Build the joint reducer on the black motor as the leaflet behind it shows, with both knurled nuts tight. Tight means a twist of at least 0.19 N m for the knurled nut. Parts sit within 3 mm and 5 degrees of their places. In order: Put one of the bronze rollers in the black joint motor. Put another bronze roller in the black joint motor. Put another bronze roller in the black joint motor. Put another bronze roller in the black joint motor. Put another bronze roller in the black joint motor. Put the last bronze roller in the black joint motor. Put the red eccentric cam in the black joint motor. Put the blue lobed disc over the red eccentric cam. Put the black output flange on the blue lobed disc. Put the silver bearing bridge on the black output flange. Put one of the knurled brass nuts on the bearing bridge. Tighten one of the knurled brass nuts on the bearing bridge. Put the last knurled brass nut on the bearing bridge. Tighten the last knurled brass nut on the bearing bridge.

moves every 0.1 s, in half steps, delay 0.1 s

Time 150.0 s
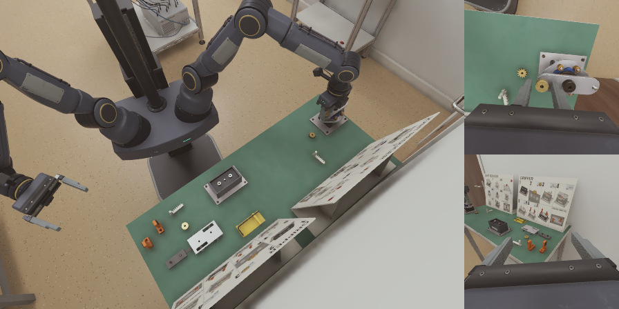C563 R384670290593520469470489405110e342604363 L580700390500600500572500570035e509614412

L498498501500388500500
L498498501500388500500
L498498501500386500500
L500498503499386498500
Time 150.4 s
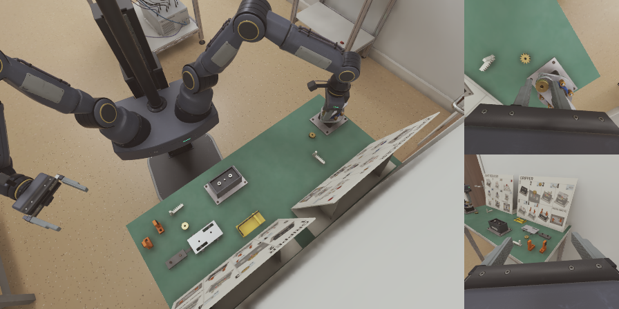C563 R384670290593520469470489405110e342604363 L580700390500600500501500600035e509614409

L500500503499388498500
L498500501498386501500e493504469
L497500500498386501500
L498498501500386500500
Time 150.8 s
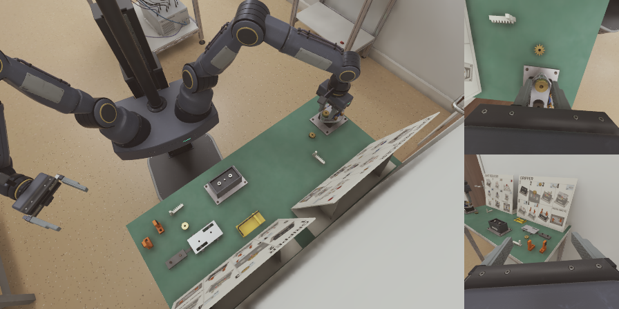C563 R384670290593520469470489405110e342604363 L580701391500600500428500569035e507615404

L500498503500386500500
L500498503500386500500
L498498501500388500500
L498498501500388500500
